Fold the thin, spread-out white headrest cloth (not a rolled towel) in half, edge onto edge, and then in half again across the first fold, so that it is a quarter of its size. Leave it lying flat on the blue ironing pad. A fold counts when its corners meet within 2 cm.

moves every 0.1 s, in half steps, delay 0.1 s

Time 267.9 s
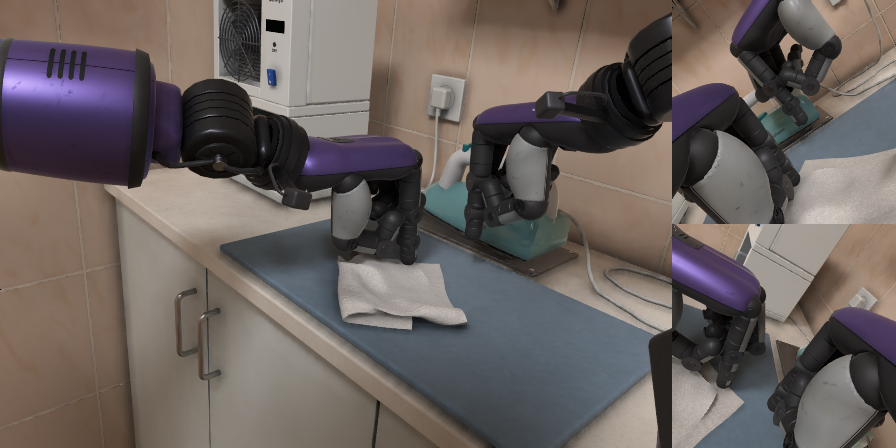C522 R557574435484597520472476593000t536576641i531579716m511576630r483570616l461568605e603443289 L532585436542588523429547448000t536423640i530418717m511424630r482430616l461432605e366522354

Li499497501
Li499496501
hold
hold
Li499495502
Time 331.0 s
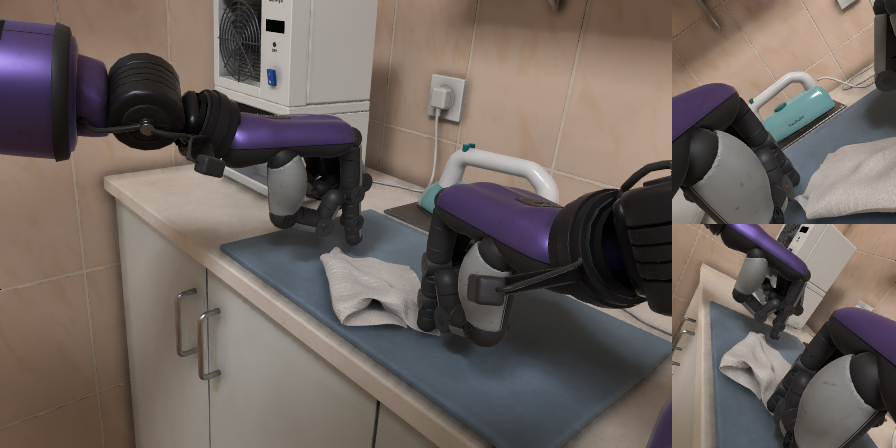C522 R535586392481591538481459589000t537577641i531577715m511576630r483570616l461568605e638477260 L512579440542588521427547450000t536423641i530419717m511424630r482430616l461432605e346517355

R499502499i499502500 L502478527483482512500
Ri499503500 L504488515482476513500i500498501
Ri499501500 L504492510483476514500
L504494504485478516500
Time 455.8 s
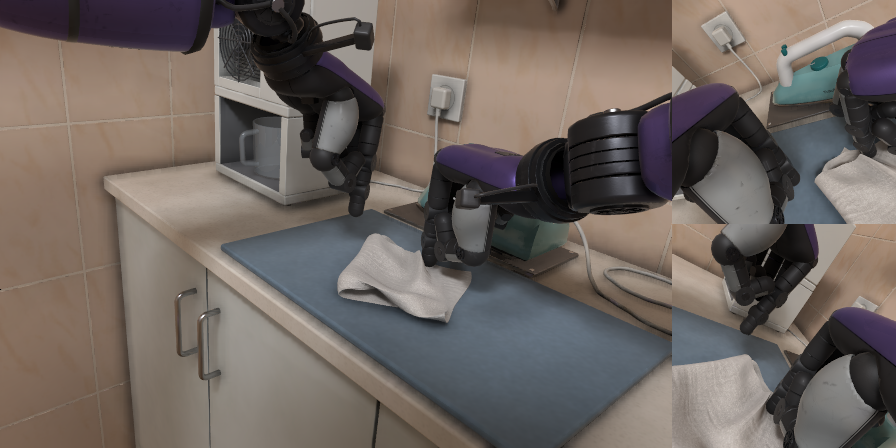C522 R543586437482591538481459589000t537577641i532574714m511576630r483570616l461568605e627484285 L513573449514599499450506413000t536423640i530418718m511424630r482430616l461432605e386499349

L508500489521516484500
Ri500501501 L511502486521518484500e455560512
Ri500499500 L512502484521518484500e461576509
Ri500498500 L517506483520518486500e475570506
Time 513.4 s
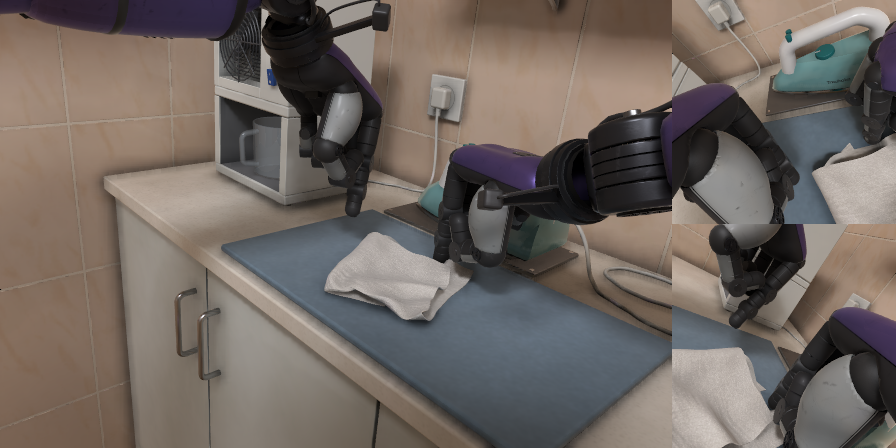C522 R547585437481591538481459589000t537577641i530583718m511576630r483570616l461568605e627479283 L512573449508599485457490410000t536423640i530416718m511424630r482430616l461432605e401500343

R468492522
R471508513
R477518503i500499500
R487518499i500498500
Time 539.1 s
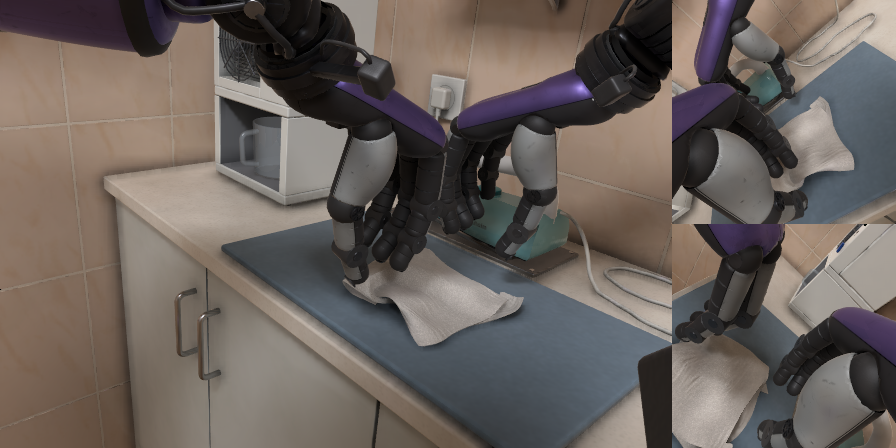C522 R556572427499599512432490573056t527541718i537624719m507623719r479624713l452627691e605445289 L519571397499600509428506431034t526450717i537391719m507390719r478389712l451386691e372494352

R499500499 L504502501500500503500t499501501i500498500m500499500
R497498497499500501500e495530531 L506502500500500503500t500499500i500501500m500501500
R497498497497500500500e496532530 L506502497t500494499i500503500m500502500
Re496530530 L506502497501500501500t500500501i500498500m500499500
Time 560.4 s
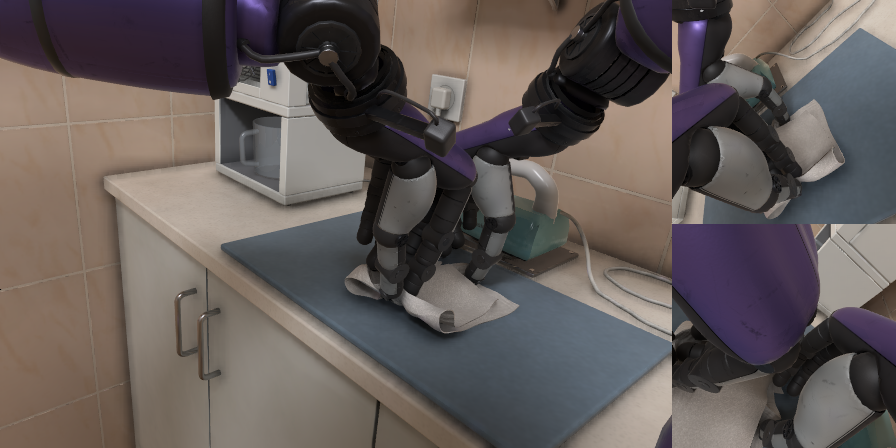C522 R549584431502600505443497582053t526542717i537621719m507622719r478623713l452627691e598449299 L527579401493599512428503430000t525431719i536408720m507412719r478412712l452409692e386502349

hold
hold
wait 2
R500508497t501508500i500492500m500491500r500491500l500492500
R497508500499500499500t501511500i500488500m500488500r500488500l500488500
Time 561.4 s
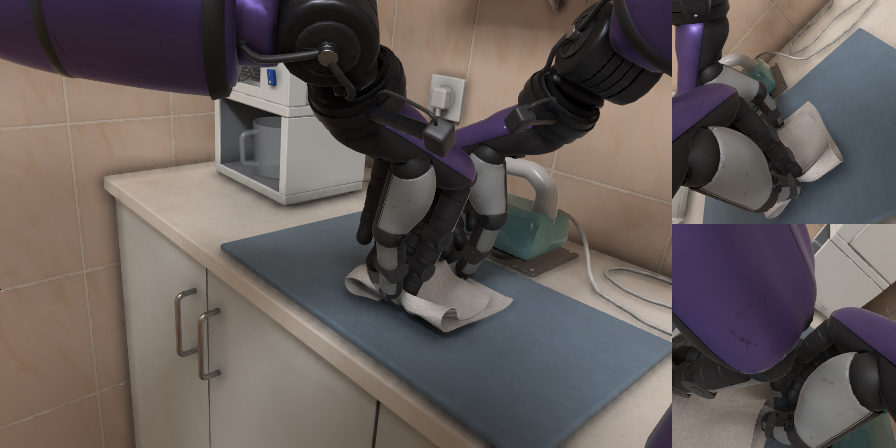C522 R549584433502600505443497582030t526554718i537613720m507608719r478609713l452613691e597450300 L527579402493599512428503430000t525431719i536408720m507412719r478412712l452409692e386502349

R496508501t500499500i500501500m500501500r500499500l500498500
R494508503t501507498i500497500m500499499
R496506504t502517495i500492499m500496498r500500499
R496506504t502525493i500490498m500494498r500499500l500499500
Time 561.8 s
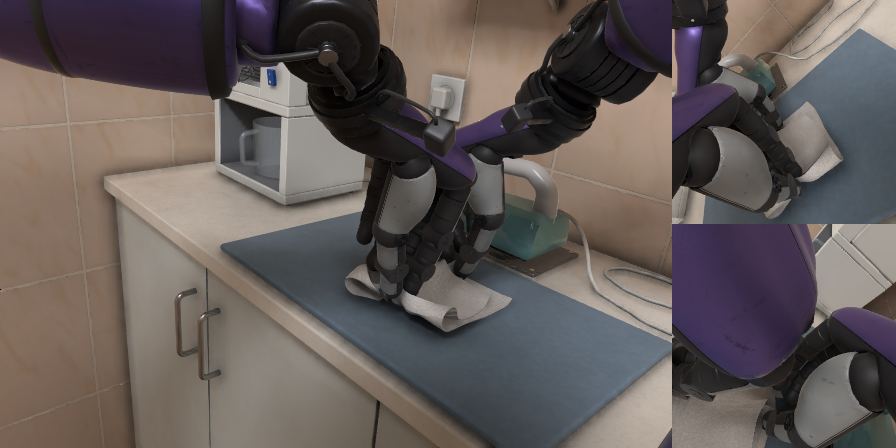C522 R548585433502600504443498582028t526556717i537613718m507607719r478607713l452610691e596450301 L527579401493599512428503430000t525431719i536408720m507412719r478412712l452409692e386502349

R497506503m500495498
R497506500i499494498m500497499r500498500l500498500
R499506499i499495499m500497499r500498500l500498500
Rt500501500i500497500m500498500r500498500l500498500
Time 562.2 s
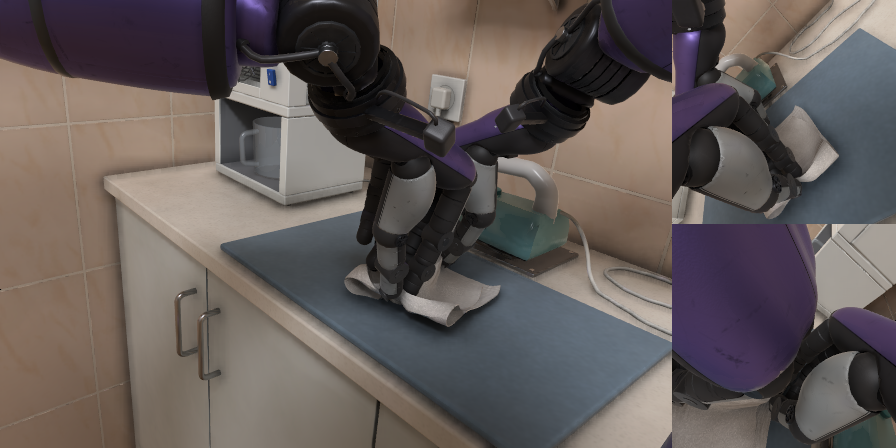C522 R547585435502600505443497582000t528578711i537605717m507600717r478606713l452609691e596451302 L527579402493599512428503430000t525431719i536408720m507412719r478412712l452409692e386502349

Rt500499501
Rt500499501m500500501r500498500l500498500
R501508496t500497501i500499500r500498500
Rt499495502i500501501r500498500l500498500
Rt499494502i500502501m500501501
R501506496t500501500i500499500m500499500
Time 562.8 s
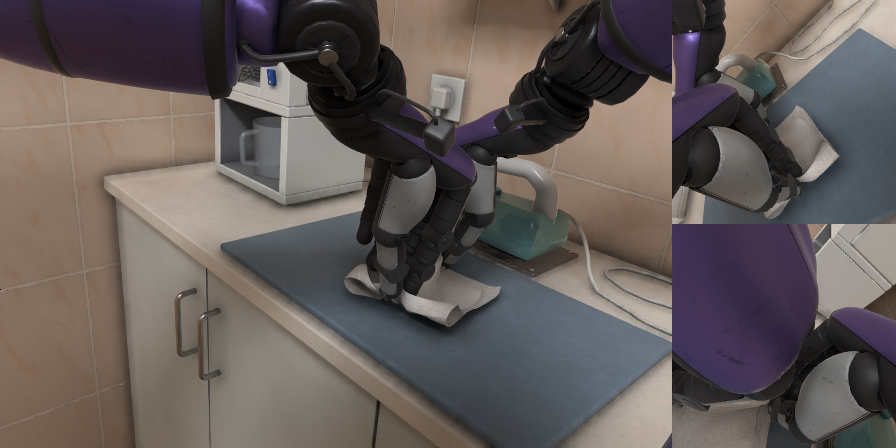C522 R547585435502600505443497582001t528574713i536603717m507599717r478602713l451605691e596452302 L527579402493599512428503430000t525431718i536408720m507412719r478412712l452409692e386502349

R499506499t501511496i500495499m500497499r500499500
R499506501t502513496i500494499m500496499
Rl501499500
R499506499t501510497i499495499m500498500r500499500
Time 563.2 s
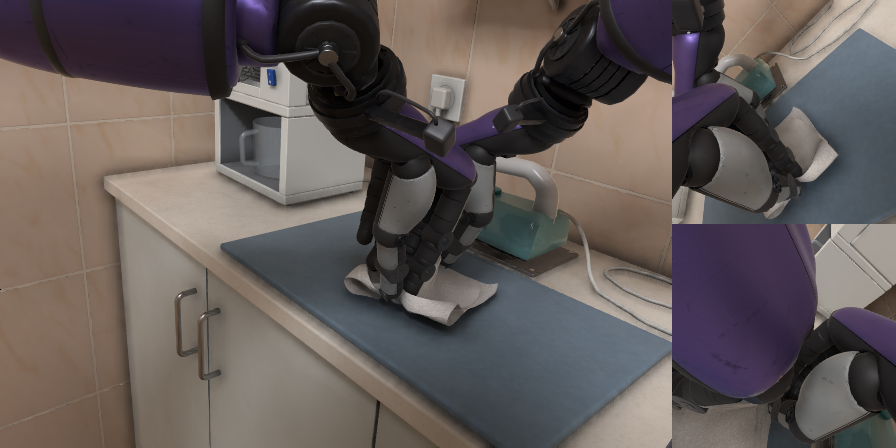C522 R547585436502600505443497582000t528576713i537602717m507596717r478601713l451605691e596452303 L527579402493599512428503430000t525431718i536408720m507412719r478412712l452409692e386502349

R497506500i499494499m500498500r500498500l500498500
Rt501511496l500498500
R499504501i500493498m500498499r500498500l500498500
Rt501512496
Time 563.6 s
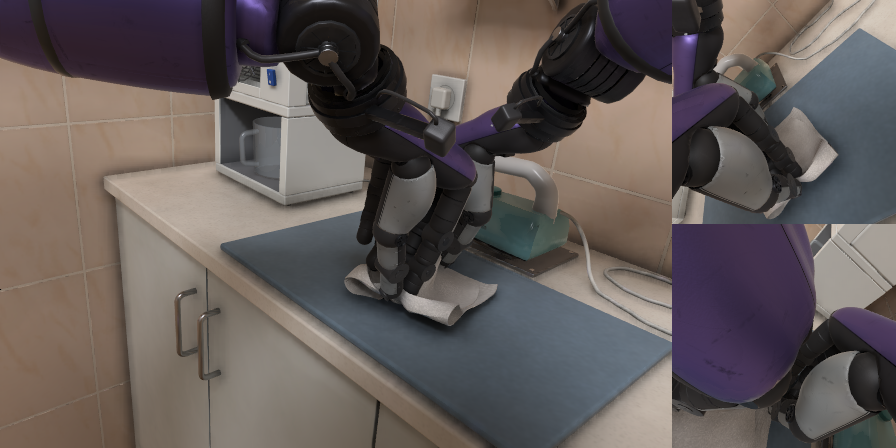C522 R546585436502600505443497582000t527575714i536601717m507594717r478599713l452603691e596452303 L527579401493599512428503430000t525431718i536408720m507412719r478412712l452409692e386502349

Rl500499500
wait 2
Rt501512495m500499500r500499500
R500504497
hold
Rt501512496
hold
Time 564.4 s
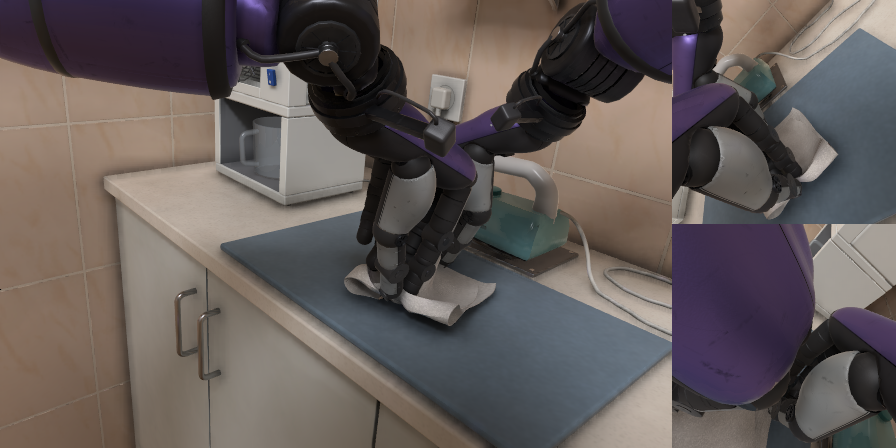C522 R546585436502600505443497582000t527576714i537601717m507592716r478597713l452601691e596453303 L527579402493599512428503430000t525431718i536408720m507412719r478412712l452409692e386502349

R500502497e503542523 L499498499
R500498497i499492498l500499500e503540523 L497494500
R500492497t501512496e495528523 L497492500
R499484499e489522523 L494486500
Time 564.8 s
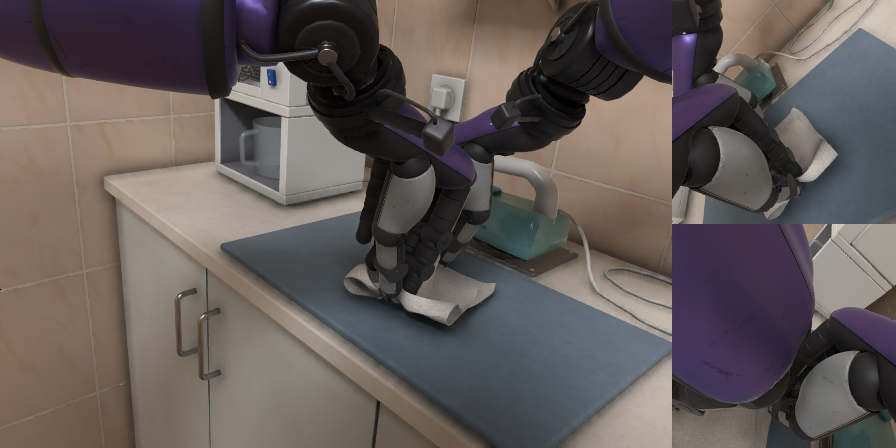C522 R546584436502600504443498582000t527577714i536602718m507592716r478597713l452601691e598454302 L526579402493599512428503430000t525431718i536408720m507412719r478412712l452409692e386502349

R499480499t502512495m500499500r500499500e486518523 L494488500
R500478497t502512495i500490497l500499500e488516521 L494488500
R500480497m500498500e492520520 L496488501
R499486496e490524524 L496490499
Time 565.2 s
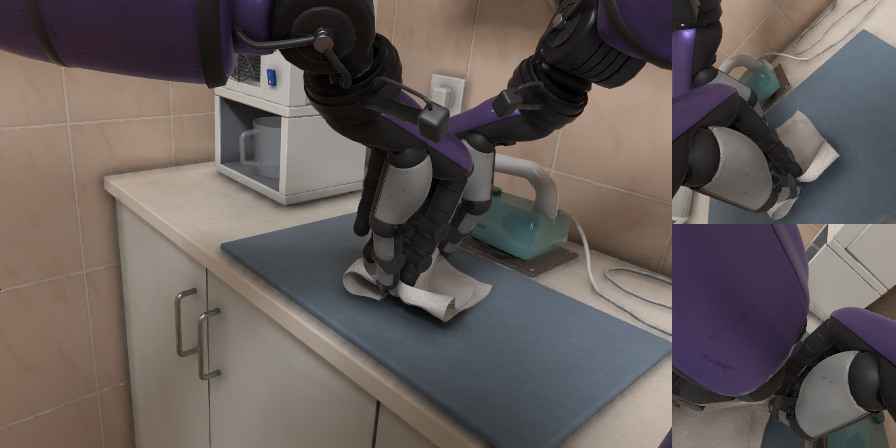C522 R546581436502600505443497582000t527578714i536602718m507592716r478596713l452600691e597452301 L525576403493599512428503430000t525430718i536408720m507412719r478412712l452409692e385501350

R500492497e493528524
Rt502512496
R500498497r500499500
hold
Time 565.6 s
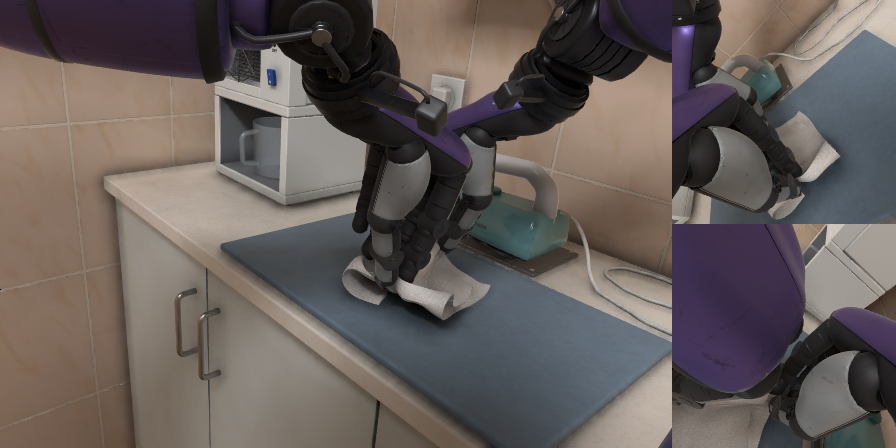C522 R546580436502600504443498582000t527578714i537603718m507591717r478596713l452599691e598452301 L525576403493599512428503430000t525430718i536408720m507412719r478412712l452409692e384500350

Rt502513496i499489497l500499500 L499498499
Rt502513495
R500496497m501498499 L499496499
R497490500i499488496m501497499r500499500l500499500 L493490502499500496500
R493484504501498499500 L485482507498500490500
R489478509t502514495e489530528 L476476516497502486500
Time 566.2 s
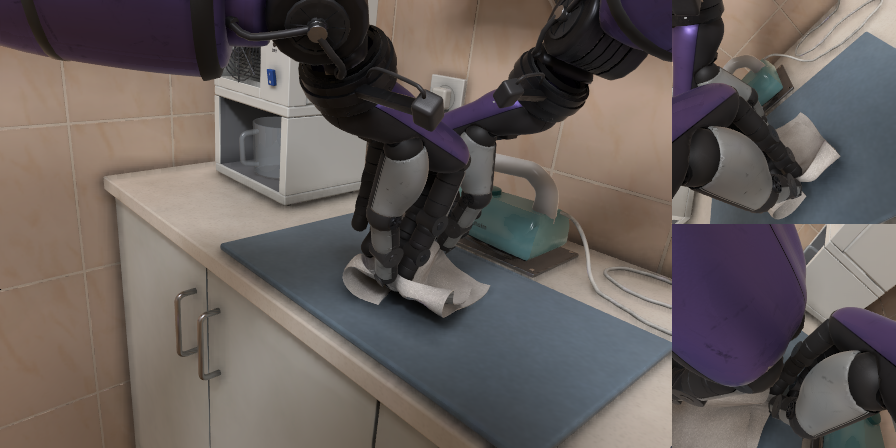C522 R546579436502600505443498582000t527578714i536603719m508591717r478595713l451598691e597451301 L524575403495599512428505430000t525431719i536408720m507412719r478412712l452409692e383500350

R486476509e492532528 L472474520493502485500
R486478512501498501500 L469476523491502483500
R486480514 L469476523491502483500
R485482513504498501500 L466482526493502485500
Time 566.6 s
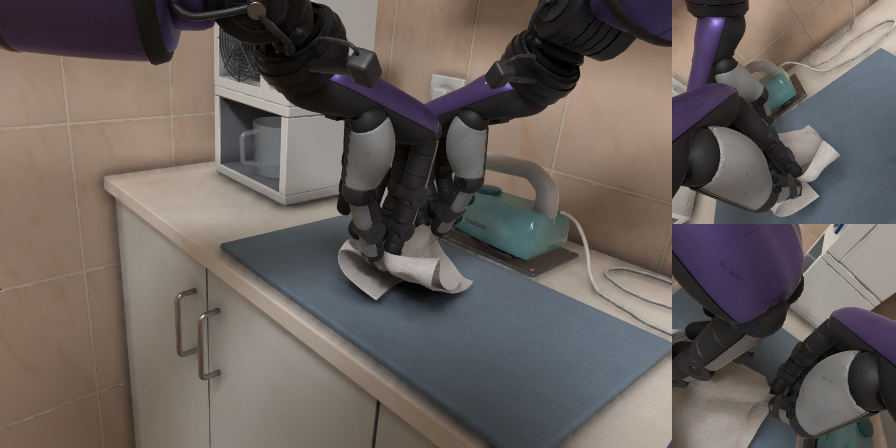C522 R543574439502600505441497581000t527578714i536603719m508591717r478594713l451598691e597452302 L519569408507599508428511431000t525431719i536408720m507412719r478412712l452409692e371502353

R483482514504498501500e493540530 L468482527491504486500
R485486513504498501500 L472484523493504487500
R487490513504500504500 L476488522494502489500
R487494510504500504500 L478494517494502492500
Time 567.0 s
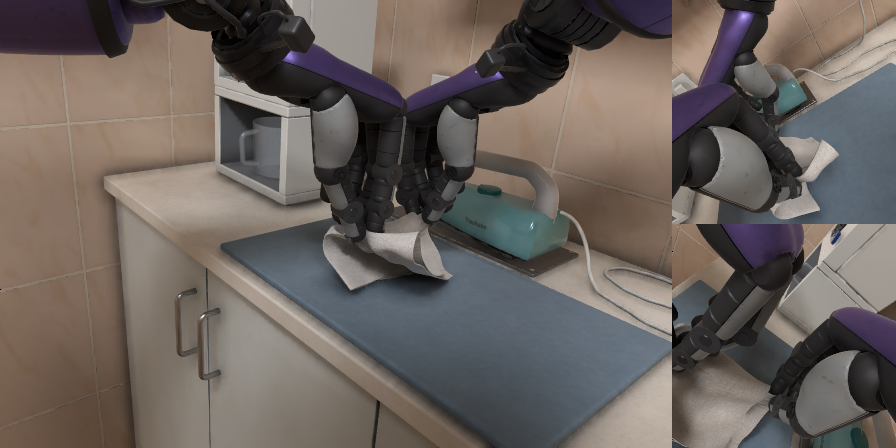C522 R540572443502600507440495580000t527578714i536603719m508591717r478594713l451598691e596454303 L514566414517598503427515433000t525431719i536408720m507412719r478412712l452409692e359507355

R493494507 L485494513
R496494501 L492494506497500497500
hold
hold
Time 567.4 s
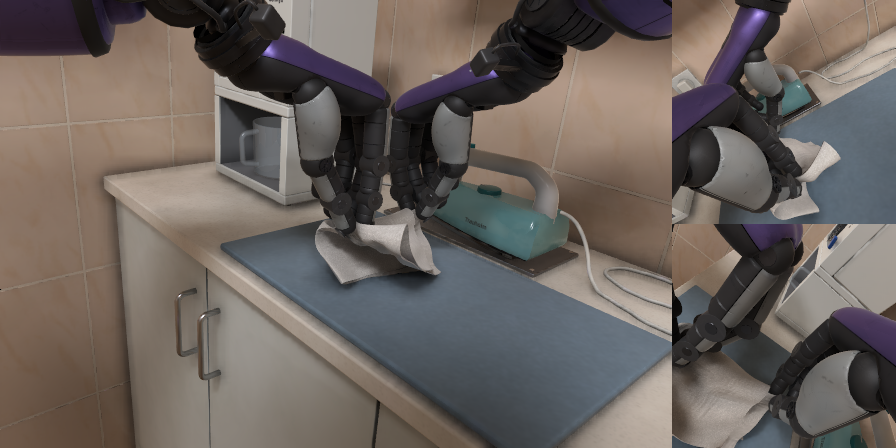C522 R538571445500600508440494580000t527578714i536603719m508591717r478594713l451598691e596455304 L511565416521598499427515433000t525430719i536408720m507412719r478412712l452409692e355509355

R500498497 L501500496503498500500
hold
hold
hold
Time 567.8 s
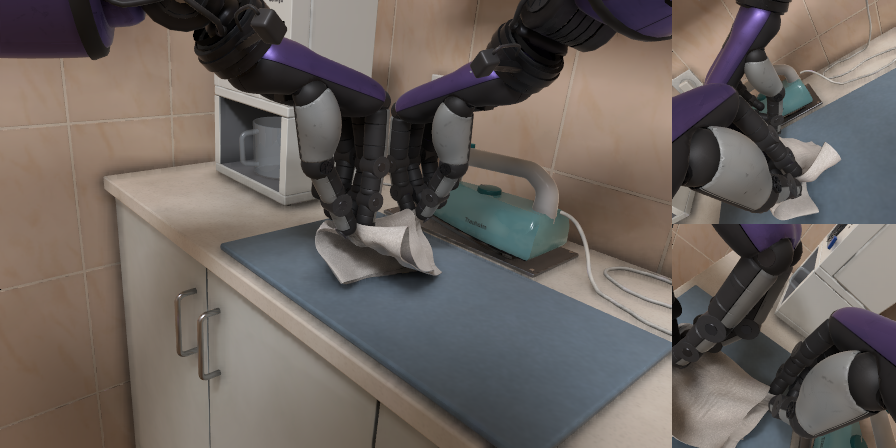C522 R538571445500600509440493580000t527578714i536603719m508591717r478594713l451598691e596455304 L511565416521598501428516433000t525431719i536408720m507412719r478412712l452409692e354509355

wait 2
R497498500 L494500500501500493500
R496498501 L487502502504498487500
R493498504501500501500e495542528 L480506506505494480500
R493498504 L479506507507494476500
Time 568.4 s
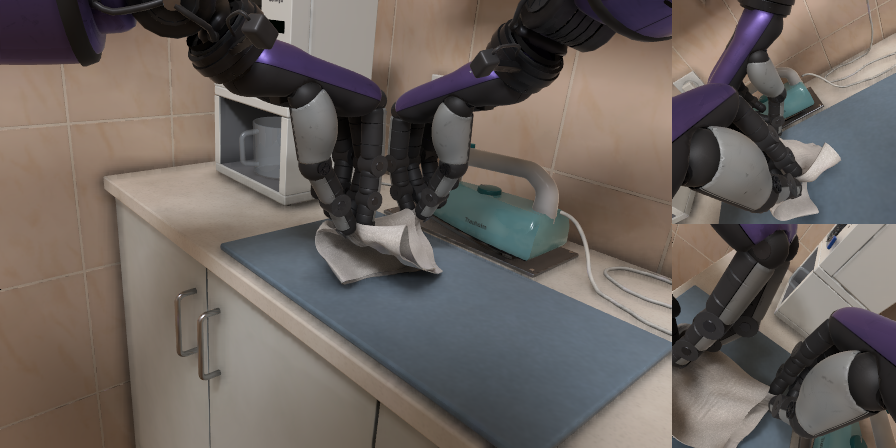C522 R538571445500600509440493580000t527578714i536603719m508591717r478594713l451598691e596455305 L511565417525597503429520432000t525431719i536408720m507412719r478412712l452409692e351512355

R494500503 L479508505508494474500
R492500506503500503500 L479510505507494473500
R490502504 L479512505507494473500
R494502506503500500500i500487496e491540530 L480514506507494476500
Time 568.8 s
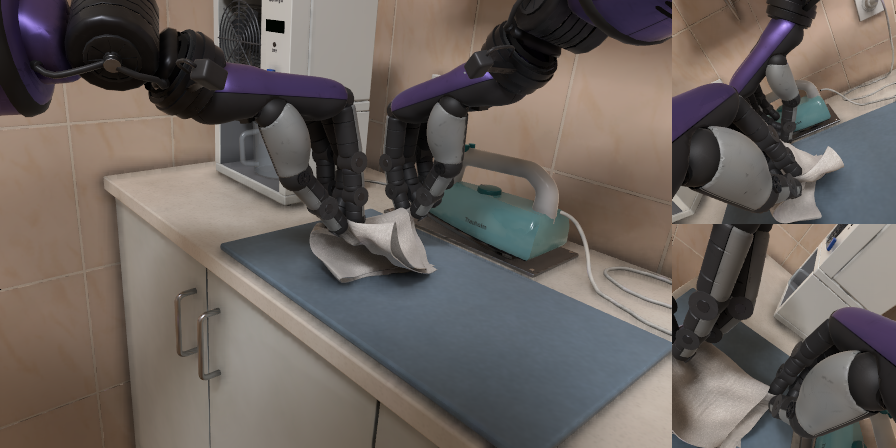C522 R536572447499600509440492580000t527578714i536603719m508591717r478594713l451598691e596458306 L507566419543590511439538431000t525431719i536409720m507412719r478412712l452409692e337525354

R493502504503498500500 L483516506507494476500
R493500504 L483516506508492474500
R493504504501500501500r500499500 L483518503507492473500
R493506504503500503500 L485518504508492474500
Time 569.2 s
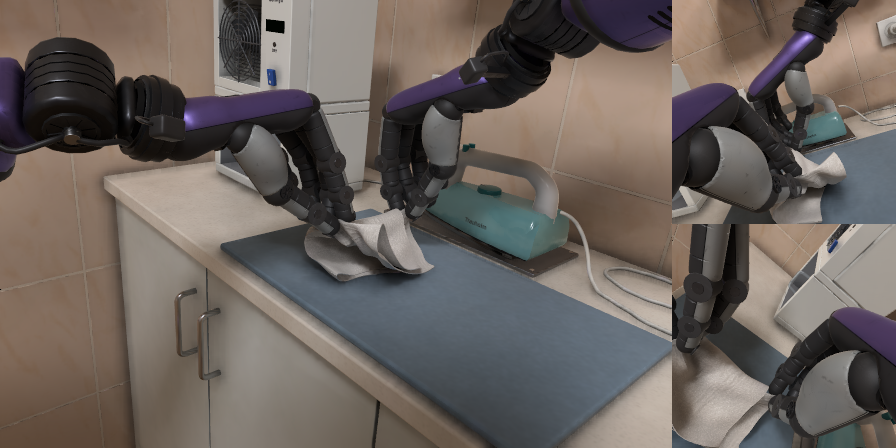C522 R535573449499599510440491579000t527578715i537603719m508591717r478594713l451598691e596460307 L504568422558579519451553431000t525431719i536409720m507412719r478412712l452409692e328546348

R494504503 L487514504507494479500
R496502501 L493512502505494483500e516598454
R496500501501498501500 L494506500505494486500e534612444
R494502500e492544528 L496508499505494486500e548620433
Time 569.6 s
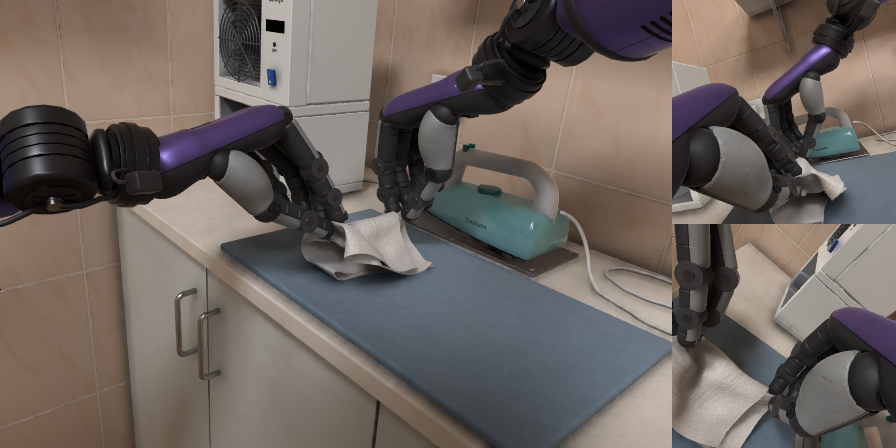C522 R534574450498599511440490579000t527578715i537603719m508591717r478593713l451598691e596462308 L502569424569568526464563432000t525431719i536409720m507412719r478412712l452409692e327568339

R499504499e491540527 L493510504504494487500e550604434
R499500499e489534526 Le536562460
Re486530526 L497502500
hold
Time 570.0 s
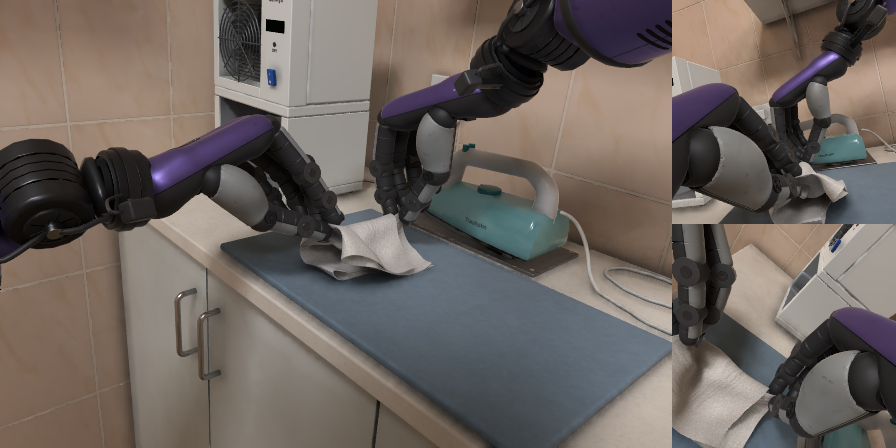C522 R533575451497599511439489578000t527578715i537603719m508591717r478593713l451598691e597464309 L501571425573562529470567432000t525431719i536409720m507412719r478412712l452409692e334587327

R500496497501500499500
hold
hold
R497500503 L496502504e507502501
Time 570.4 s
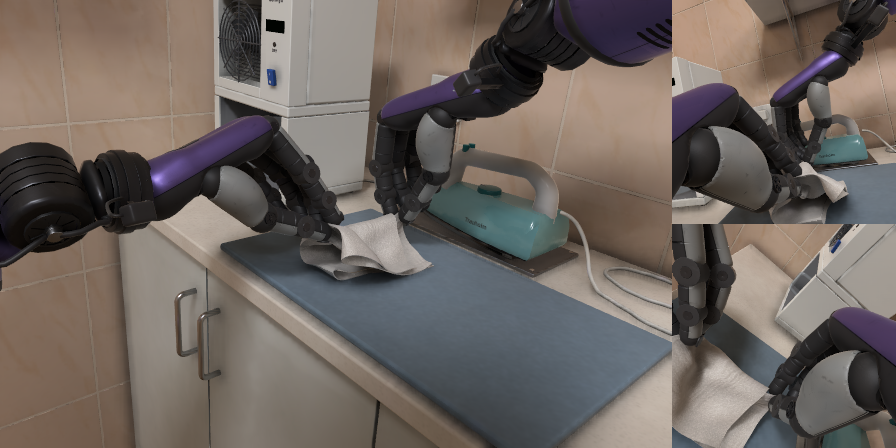C522 R533575451498599512439489578000t527578715i537603719m508591717r478593713l451598691e597463309 L501571425573561530471567432000t525431719i536409720m507412719r478412712l452409692e334588326

R493502507501500501500e488546530 L492506509497500497500e510508496
R489508509503500503500e491550530 L486512514497498494500e508512491
R489508511504500501500e488548530 L485510519497498494500e503506494
R487508510506500503500 L482512519497500494500e499498501
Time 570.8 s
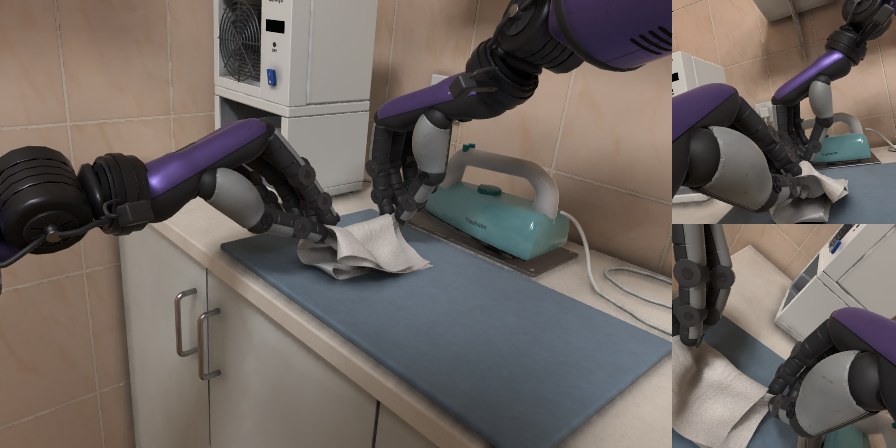C522 R532576453497599512439488578000t527578715i537603719m508591717r478593713l451598691e597466310 L499572427574561529473567431000t525431719i536409720m507412719r478412712l452409692e335591325

R486506512507500504500 L481512520496500496500e500500500
R487510510506500506500 L482510519496498496500e504502499
R489506509504498504500 L486506514e507500501
R493502507506498503500 L489504511499498499500e504496504
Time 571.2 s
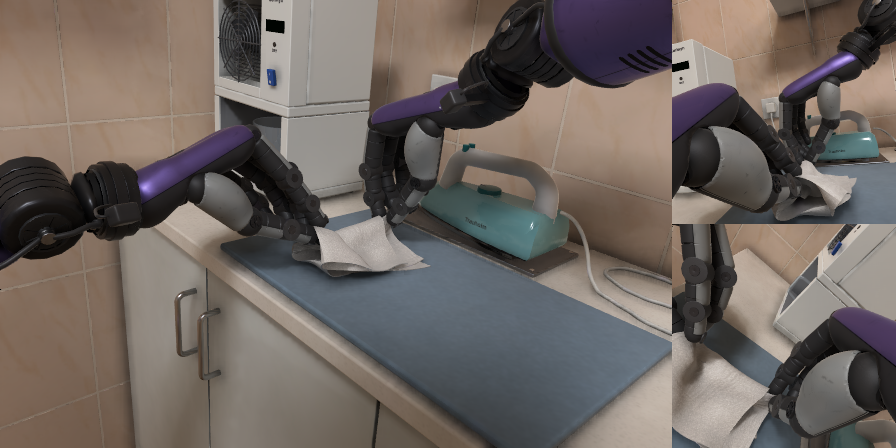C522 R529579456494599515439484578000t527578715i537603719m508591717r478593713l451598691e597470312 L495575432576559527475566429000t525431719i536409720m507412719r478412712l452409692e334592323

R493502504506498503500 L492504509e504492507
Le503492508
hold
hold
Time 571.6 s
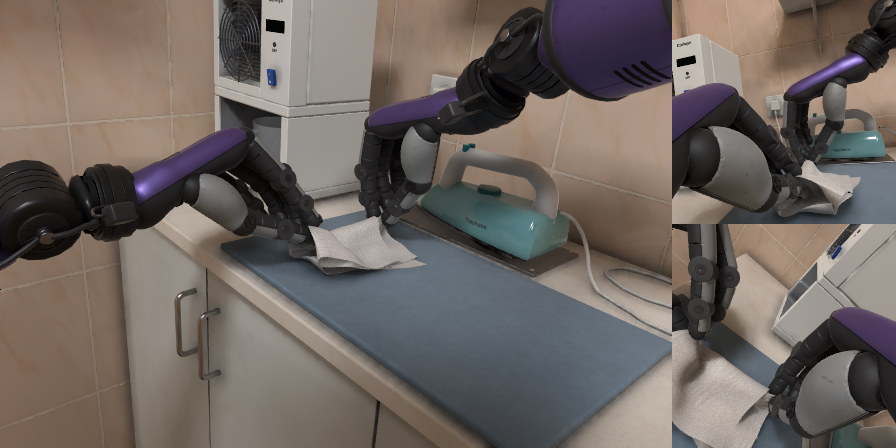C522 R528580458493598518438481576000t527578715i537603719m508591717r478593713l451598691e598474312 L494576434577558527476565428000t525431719i536409720m507412719r478412712l452409692e333592323

hold
hold
hold
hold
L501498496
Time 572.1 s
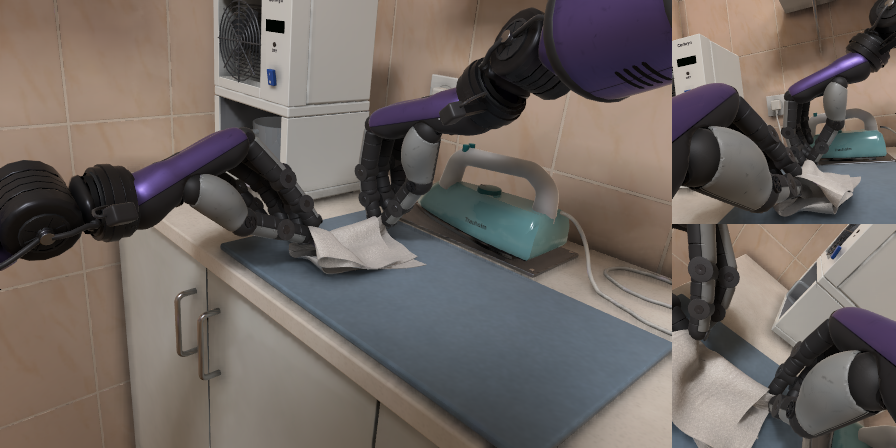C522 R527580458492598518438481576000t527578715i537603719m508591717r478593713l451598691e598474312 L494577434576559527476565428000t525431719i536409720m507412719r478412712l452409692e334593323

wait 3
R496498496 L497500500500502500500
R493498493501502501500 L492502503
R490500493501504501500 L486504506501502501500
R490500493501504501500 L485506504
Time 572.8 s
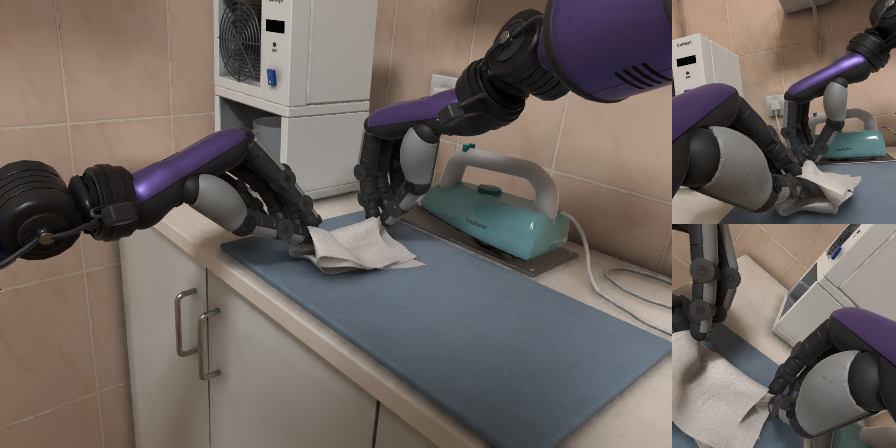C522 R527580458492598519439480577000t527578714i537603719m508591717r478593713l451598691e598473312 L493577435576559527475565428000t525431719i536409720m507412719r478412712l452409692e332592324

R487500493501506501500 L485506504503500503500
R490502493501508501500 L487508504503500503500
R490502493503506500500e483518520 L490504502503500503500
R493500496503504500500e489528520 L492502500503500503500
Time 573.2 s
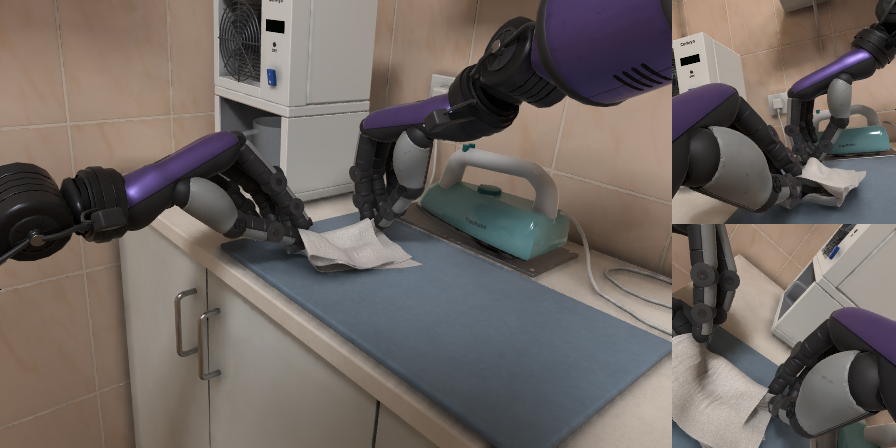C522 R525581457491598520443479579000t527578714i537603719m508591717r478593713l451598691e596469312 L490579436576559528474566430000t525431719i536409720m507412719r478412712l452409692e329590325

Re490534521 L497500497
hold
hold
R499496496
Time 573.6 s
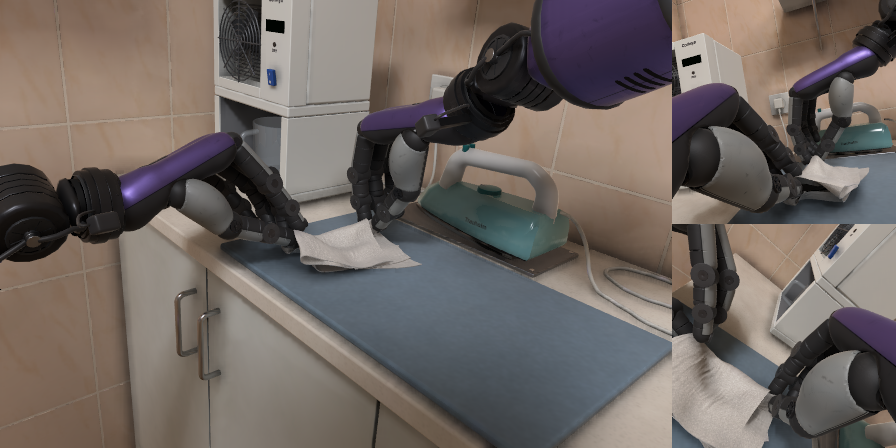C522 R524581457491597521444477580000t527578714i537603719m508591717r478593713l451598691e596469311 L488579437575560529473567431000t525431719i536409720m507412719r478412712l452409692e328589325

hold
hold
R497498494501502501500
R496500493504504501500e493526516
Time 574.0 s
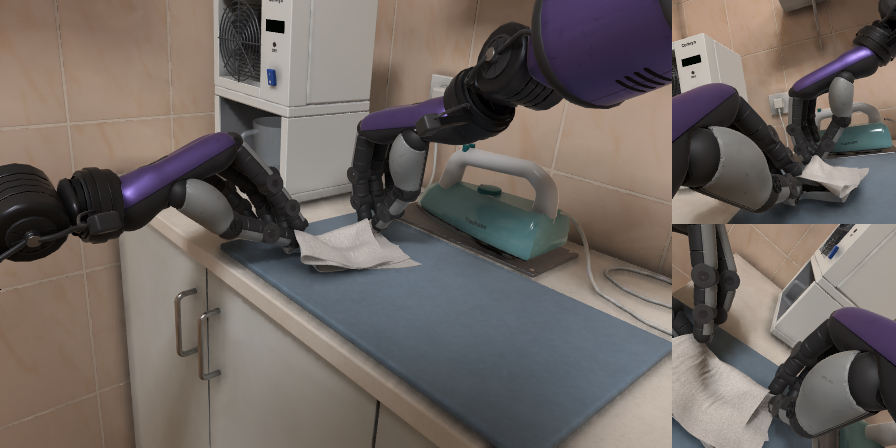C522 R524581456491597521444478580000t527578714i537603719m508591717r478593713l451598691e596469311 L488579437575560528473567431000t525431719i536409720m507412719r478412712l452409692e328589325

R493500490504506501500e492524517
R491500489504506501500e492520514
R491498492504504501500e493524516
R491498492503502503500e497530514
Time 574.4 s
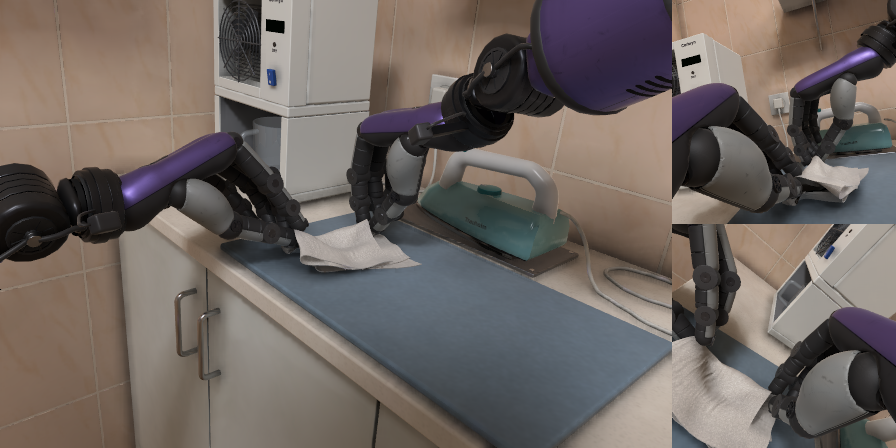C522 R523582456490596525448474582000t527578714i537603719m508591717r478593713l451598691e596466310 L488579437575560528473567431000t525431719i536409720m507412719r478412712l452409692e328589325

R494498494500500500500e497536517
Re500542517
hold
hold
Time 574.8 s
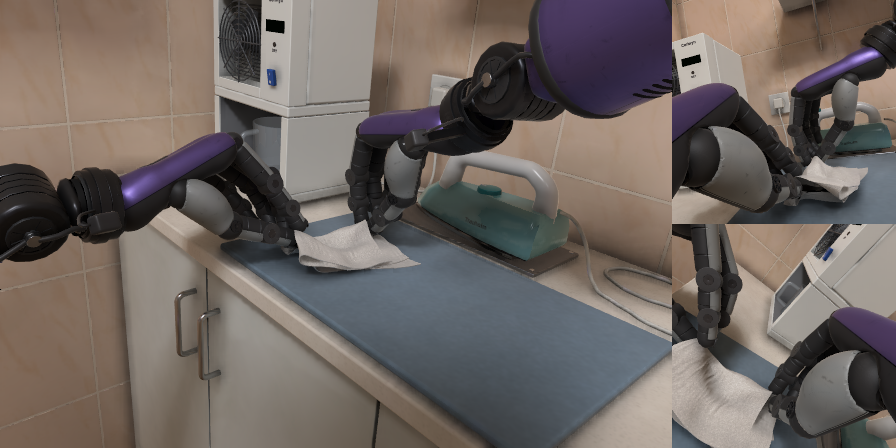C522 R522582455490596526449473582000t527578714i537603719m508591717r478593713l451598691e596464310 L488579437575560528473567431000t525431719i536409720m507412719r478412712l452409692e328589325

hold
hold
R494498497
hold
hold
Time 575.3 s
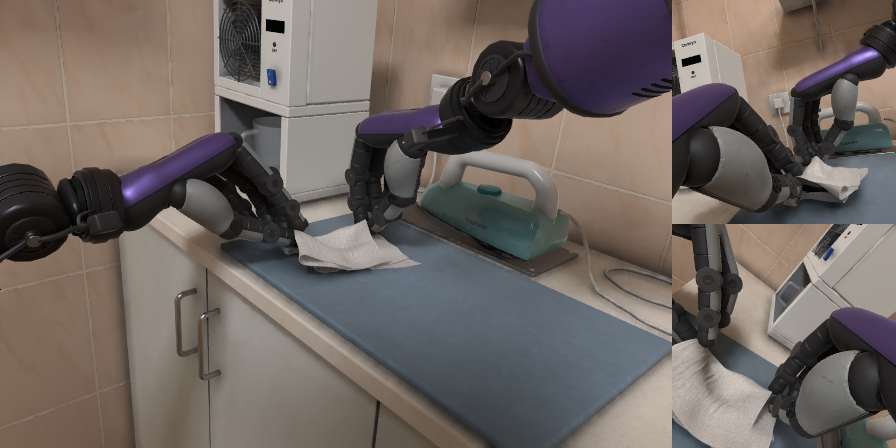C522 R522582455490596525449473582000t527578714i537603719m508591717r478593713l451598691e596465310 L488579437575560528473567431000t525431719i536409720m507412719r478412712l452409692e328589325

R496496496
hold
hold
Rt501511496i499489497m500499500r500502500l500501500
Rt500498499i499496498m499506501r500507500l500506500
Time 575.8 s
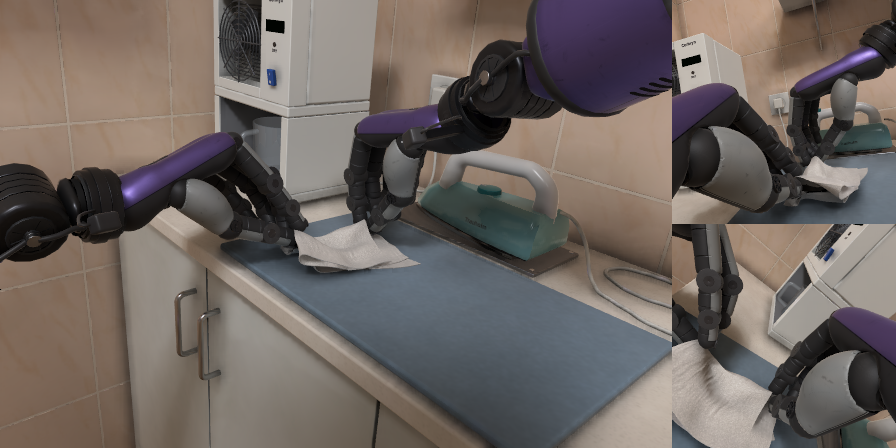C522 R522582455490596525449473582000t527578714i537603719m508591717r478593713l451598691e595465310 L488579437575560528473567431000t525431719i536409720m507412719r478412712l452409692e328589325

Rt499483502i499503499m500507500r500512500l500511500
Rt500480503i500506500m500507500r500512500l500511500
Rt500480503m500513501r500509500l500509500
Rt500491502m500511502
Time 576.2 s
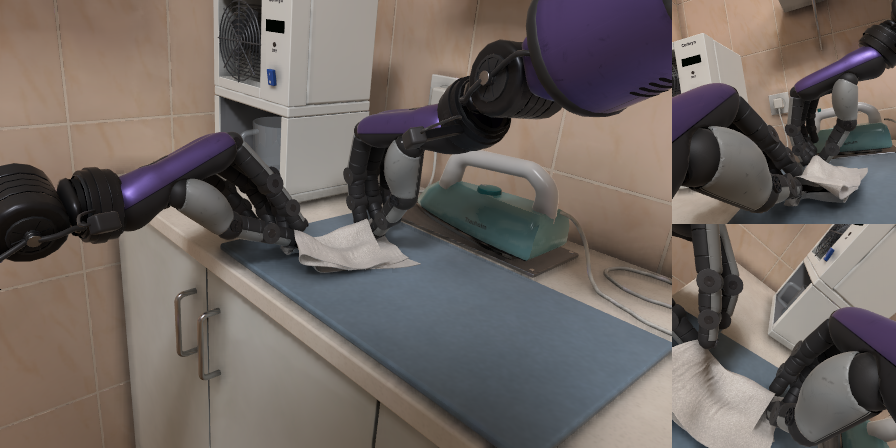C522 R522582455490596525449473582011t527564716i536605718m507598717r478605713l451608691e595465310 L488579437575560528473567431000t525431719i536409720m507412719r478412712l452409692e328589325

hold
Rt500501500
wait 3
R497486497504500501500
R497474497
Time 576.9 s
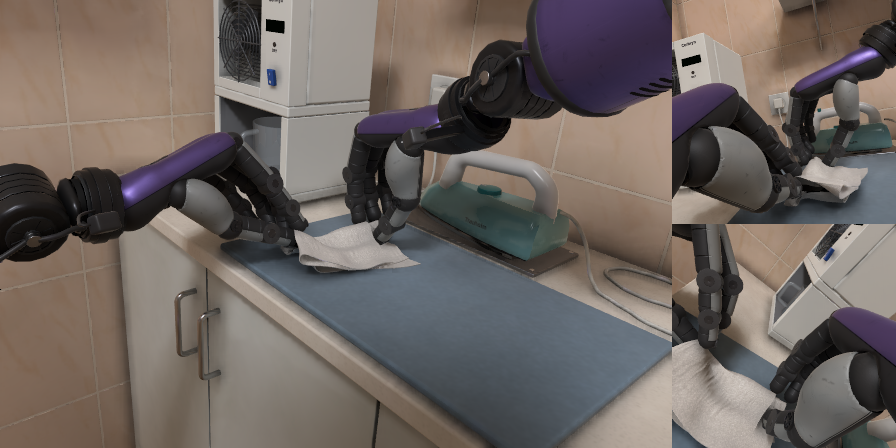C522 R522582455490596525449473582026t527556718i537608719m507608719r478609713l451613691e595465310 L488579437575560528473567431000t525431719i536409720m507412719r478412712l452409692e328589325

R500462497504502501500
R503456500506504503500
R510460496504506504500
R520466491501508504500
